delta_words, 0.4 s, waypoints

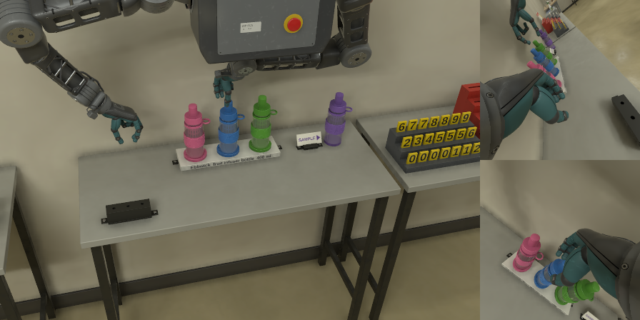R -42 924 1507, -4 100 1, -40 -2 92, 43, tips 15 18 124, 24 75 126, 7 76 126, -9 40 65. L -347 995 1370, 0 100 0, -91 0 -41, 28, tips 15 -25 125, 24 -68 126, 6 -68 126, -10 -41 66. Base. Camera 1213, 1 62 79, 100 -1 0

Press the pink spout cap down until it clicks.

R right 83 up 3 near 28 tipaway 1 cw 3 tipright 2 open 1t500500500i500500500m500500500r500500500 L away 1 open 1t500500500i500500500m500500500r500500499 B500500500
